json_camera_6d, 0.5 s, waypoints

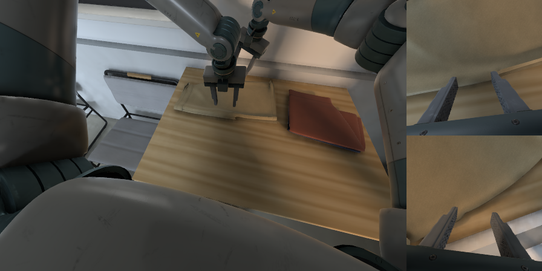R 178 -322 672, -9 34 94, -77 -62 15, 66. L 91 -139 565, 17 35 92, 97 13 -22, 66. Base. Camera 500, 0 -51 -86
{"right": {"position": [0.178, -0.322, 0.672], "rotation": [-0.628, 0.710, -0.318, -0.773, -0.617, 0.150], "gripper": 0.066}, "left": {"position": [0.091, -0.139, 0.565], "rotation": [0.198, -0.927, 0.320, 0.966, 0.129, -0.223], "gripper": 0.066}, "base": [0.000, 0.000, 0.000]}

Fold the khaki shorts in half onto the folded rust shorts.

{"right": {"position": [0.162, -0.311, 0.713], "rotation": [-0.215, 0.903, -0.373, -0.976, -0.188, 0.107], "gripper": 0.066}, "left": {"position": [0.110, -0.113, 0.598], "rotation": [0.211, -0.928, 0.306, 0.976, 0.184, -0.116], "gripper": 0.066}, "base": [0.000, 0.000, 0.000]}
